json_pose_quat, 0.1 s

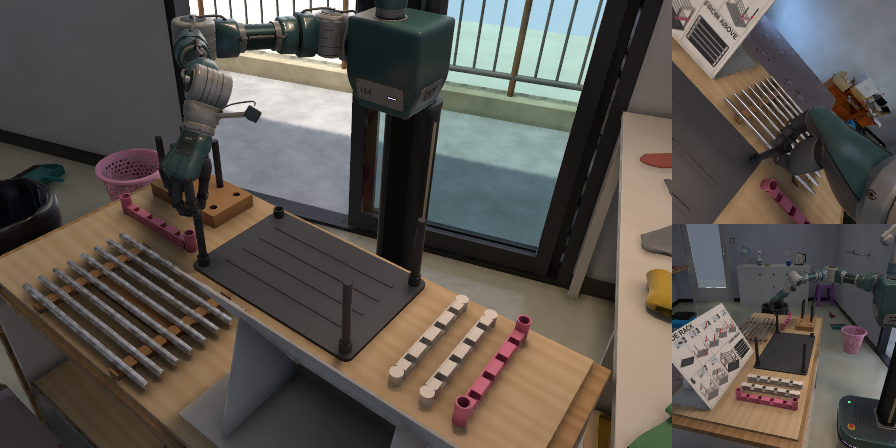R 645 -27 937, 0 0 -100, 96 27 0, 11, tips 15 34 125, 24 59 126, 6 62 126, -10 41 62, -21 40 57. Base. Camera 1198 722 1536, -65 -49 -58, -61 79 2
{"arm": {"position": [0.645, -0.027, 0.937], "rotation": [0.002, -0.604, -0.797, -0.001], "gripper": 0.011, "thumb": [0.015, 0.034, 0.125], "index": [0.024, 0.059, 0.126], "middle": [0.006, 0.062, 0.126], "ring": [-0.010, 0.041, 0.062], "little": [-0.021, 0.040, 0.057]}, "base": [0.000, 0.000, 0.000]}

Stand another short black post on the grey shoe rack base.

{"arm": {"position": [0.646, -0.027, 0.936], "gripper": 0.016, "thumb": [0.015, 0.033, 0.125], "index": [0.024, 0.061, 0.126], "middle": [0.006, 0.065, 0.126], "little": [-0.021, 0.040, 0.056]}}
